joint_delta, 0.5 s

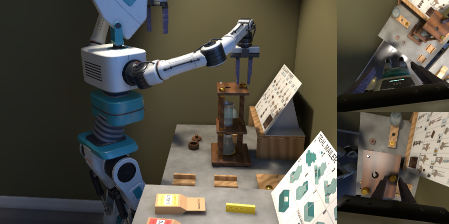R joints 120 53 -104 74 104 -104 154, 507 -393 1124, 0 0 -100, 73 -69 0, 39. L joints 156 5 -104 66 -26 111 -115, 303 3 1350, 0 0 -100, 0 -100 0, 128. Torso joints 380. Base. Camera -721 -1444 1555, 56 75 -34, 79 -61 -3

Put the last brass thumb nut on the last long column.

R546566500474471436281500 L500501500503500498501500 T501 B500500500
